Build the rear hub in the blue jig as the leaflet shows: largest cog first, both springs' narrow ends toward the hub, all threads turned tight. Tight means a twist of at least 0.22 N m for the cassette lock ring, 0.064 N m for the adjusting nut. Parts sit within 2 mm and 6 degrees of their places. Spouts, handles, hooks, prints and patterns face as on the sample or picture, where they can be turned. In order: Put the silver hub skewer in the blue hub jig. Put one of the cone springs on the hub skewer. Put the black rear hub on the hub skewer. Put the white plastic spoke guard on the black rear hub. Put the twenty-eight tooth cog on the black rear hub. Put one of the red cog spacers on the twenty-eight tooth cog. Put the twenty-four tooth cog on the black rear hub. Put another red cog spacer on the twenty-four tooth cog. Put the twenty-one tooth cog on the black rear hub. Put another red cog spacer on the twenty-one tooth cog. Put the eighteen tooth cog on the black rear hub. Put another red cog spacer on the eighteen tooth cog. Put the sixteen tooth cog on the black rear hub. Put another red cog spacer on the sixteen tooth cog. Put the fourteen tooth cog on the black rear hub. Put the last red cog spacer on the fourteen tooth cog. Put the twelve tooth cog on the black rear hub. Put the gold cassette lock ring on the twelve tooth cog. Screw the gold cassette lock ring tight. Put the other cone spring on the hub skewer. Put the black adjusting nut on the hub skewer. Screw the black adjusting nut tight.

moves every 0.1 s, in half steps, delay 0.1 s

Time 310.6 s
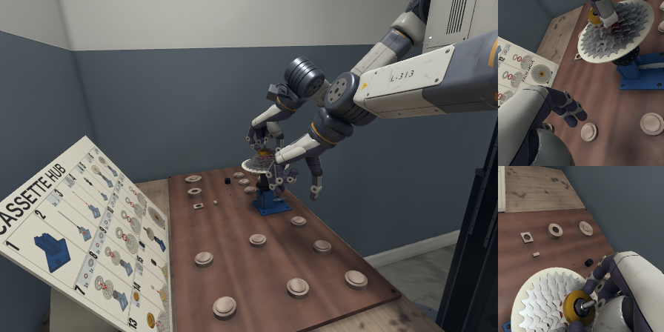C520 R510555422500600499423500564021t517522607i517571608m506545562r490542556l478542551e576528472 L524564378500600500584500446061t515492624i524415625m506415625r490460566l479461560e573496289

Rt499500500i500499500
Rt500498500i500502500
R500500500500496500500t498495500i499504500
R500500500500474500500t498494501i499507500m500499503r500499502l500499501
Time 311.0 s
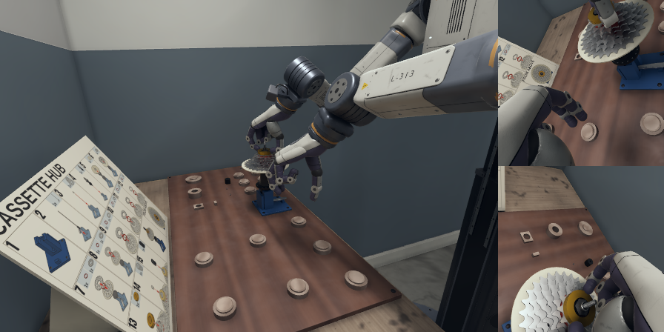C520 R510555422500600500423500564023t517521606i517572608m506545562r490542556l478542551e576527472 L524564378500600500584500446061t515492624i524415625m506415625r490460566l479461560e573496289

R500498500500446500500t499496500m500499506r500497503l500499504
R500498503500418500500t501499500r500499506l500499503e505486587
R498496501498400501500i500500499m500500506l501499506
R497496503498390501500m500500506r500500503
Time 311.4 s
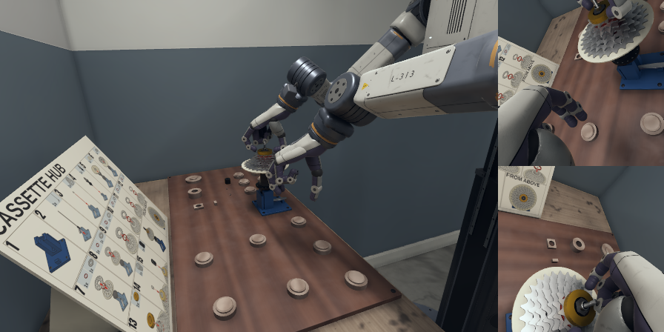C520 R510555422500600500404500527030t516516607i516578608m506544568r490540561l478540555e577527482 L524564378500600500584500446061t515492624i524415625m506415625r490460566l479461560e573496289

R497496500499386498500r500500502
R497498500499386498500m500500503r500500502l500500502
R496498498497390500500r500500502e486444561
R496498498498392501500r500500502
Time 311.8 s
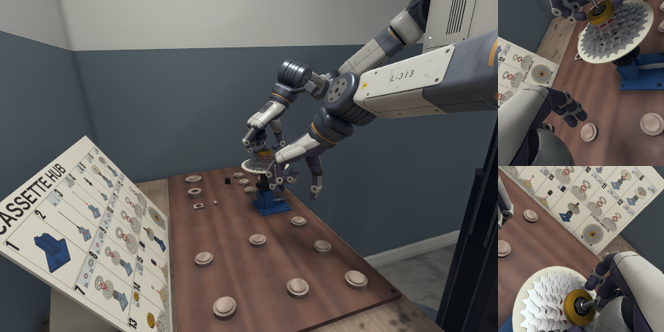C520 R510555422501600501413501451029t516517607i516577607m506544574r490540564l479540559e578520499 L524564378500600500584500446061t515492624i524415625m506415625r490460566l479461560e573496289

R496496498497398500500
R499498498497398500500r500500501
R497498497497400500500
R499500496499396498500
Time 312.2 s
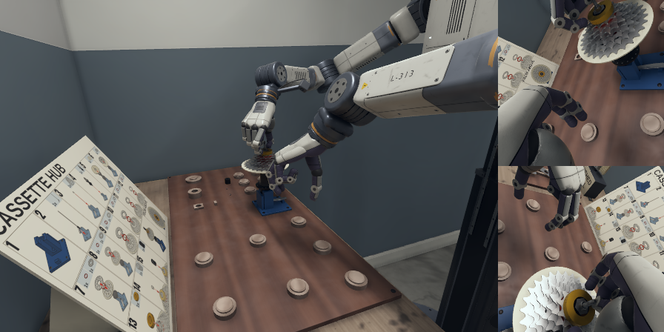C520 R510555422500600501466501406029t516517607i516577607m506544574r490540566l479540559e573509504 L524564378500600500584500446061t515492624i524415625m506415625r490460566l479461560e573496289

R499500496500392500500
R500500497498390501500
R500502497498390501500
R502502499500404500500
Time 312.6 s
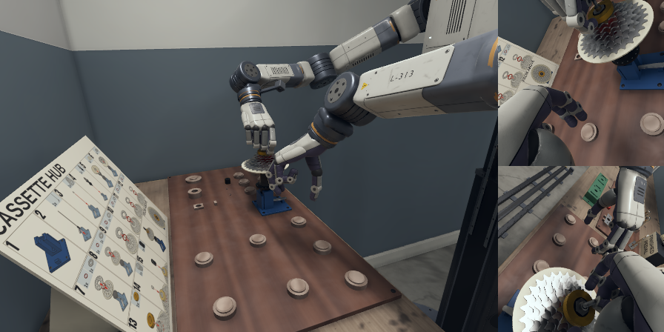C520 R510555421500600500539500408029t516517607i516577607m506544574r490540566l479540559e563505492 L524564378500600500584500446061t515492624i524415625m506415625r490460566l479461560e573496289

R502502499502424499500
R500502500502454499500
R500500500
hold
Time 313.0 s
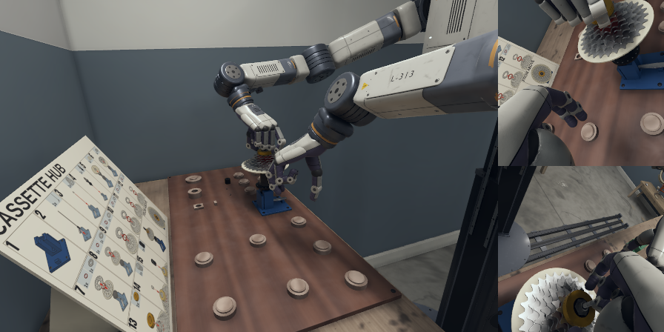C520 R510555421500600500575500434029t516517607i516577607m506544574r490540566l479540559e557499476 L524564378500600500584500446061t515492624i524415625m506415625r490460566l479461560e573496289

hold
hold
Rt500505500i500495501
hold
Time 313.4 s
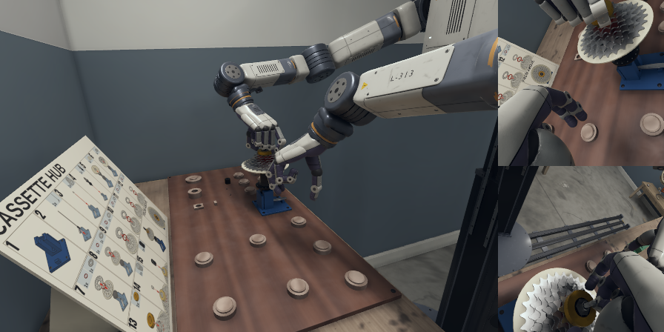C520 R510555421500600500575500434029t516517607i516577607m506544574r490540566l479540559e556499476 L524564378500600500584500446061t515492624i524415625m506415625r490460566l479461560e573496289

Ri501495500
R500500500500504500500t501503500i501495500
R498500501500524500500i501495500
R498502501500550500500t500499499i500499499
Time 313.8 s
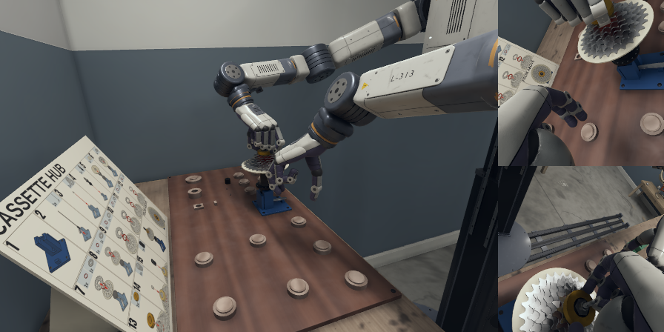C520 R510555421500600500573500432021t516521607i517571608m506544574r490540566l479540559e556499476 L524564378500600500584500446061t515492624i524415625m506415625r490460566l479461560e573496289

R500502503500576500500t500501499i500497498m500500498r500501498l500500499
R500500503498596501500t500504498i500495497m500500497r500500497l500500497e544534596
R500498503498602501500m500500497l501500497
R500500503498604501500t501506499i501493499m500500497r500500497
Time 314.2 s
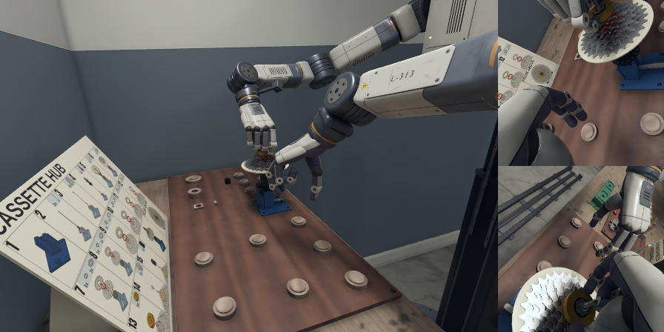C520 R509555421500600501527501404021t516522606i517571607m506544572r490540564l478540558e562504489 L524564378500600500584500446061t515492624i524415625m506415625r490460566l479461560e573496289

R500500503498600501500m500500497r500500497l501501498
R500500503498598501500i501493498m500500497l500500498
R500500503500594500500m500500497r500500497l500500498
R501500502499592498500m500500497l500500498
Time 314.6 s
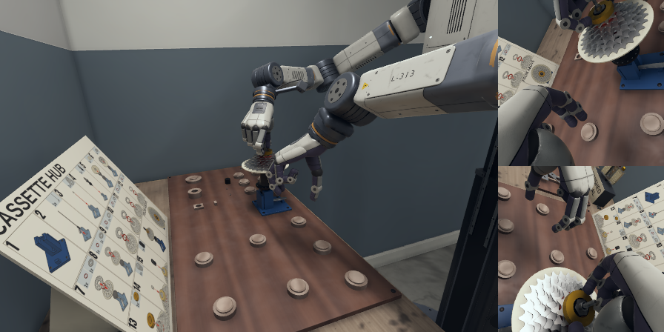C520 R509555421500600500459500409021t516522607i517571608m506544568r490540561l479540555e572509503 L524564378500600500584500446061t515492624i524415625m506415625r490460566l479461560e573495289

R501500502500594500500
R501500502500598500500m500500497r500501498l500501498
R503500500500604500500
R503500500498606501500
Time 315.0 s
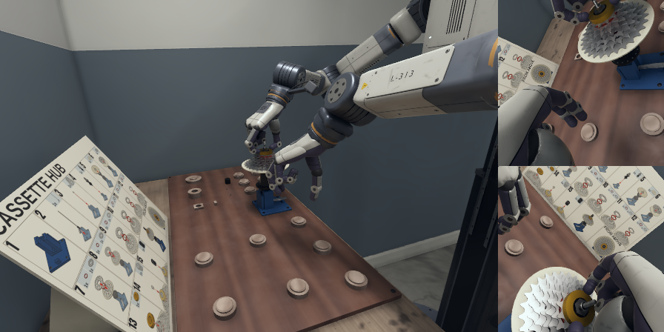C520 R510555422501600500412501453021t517522607i517571608m506544565r490541558l479541553e576515503 L524564378500600500584500446061t515492624i524415625m506415625r490460566l479461560e573496289

R503502500500606500500m500501498r499501499l500501499
R502502499500604500500
R502502499503592500500e486522415
R502500499503572500500r500501499l500500499
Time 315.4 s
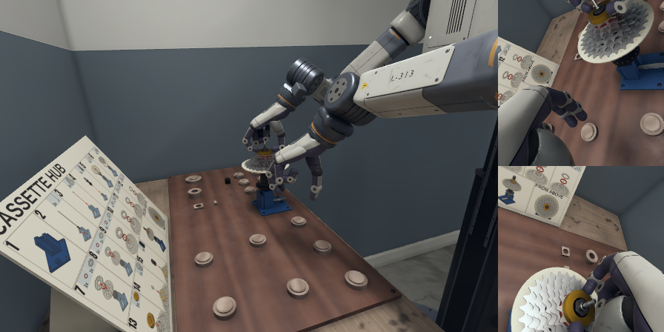C520 R510555422500600499402500522021t517522607i517571608m506545562r490542557l478542552e577524489 L524564378500600500584500446061t515492624i524415625m506415625r490460566l479461560e573496289

R502500499502542499500
R502500499502516499500
hold
hold
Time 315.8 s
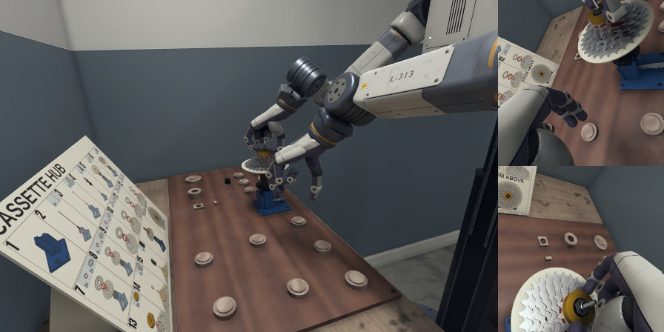C520 R510555422500600500411500546021t516522607i517571608m506545562r490542556l478542551e575525480 L524564378500600500584500446061t515492624i524415625m506415625r490460566l479461560e573496289

hold
R500502500500512500500
R500502500500524500500
R502500499500530500500
